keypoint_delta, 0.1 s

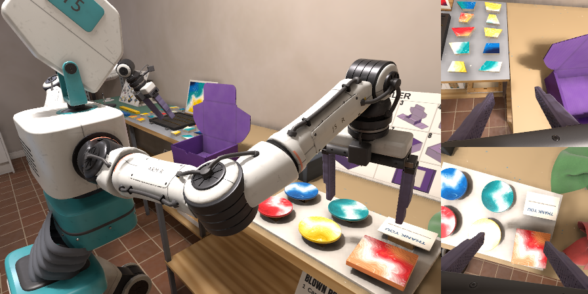R 264 331 500, 12 98 15, 72 2 -69, 122. L -266 299 1238, 47 86 22, 67 -18 -72, 84. Base. Camera 460, -3 35 94, 100 8 0

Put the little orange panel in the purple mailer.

R522530468496504490494500488 L500500500500501500500500500 B500500500
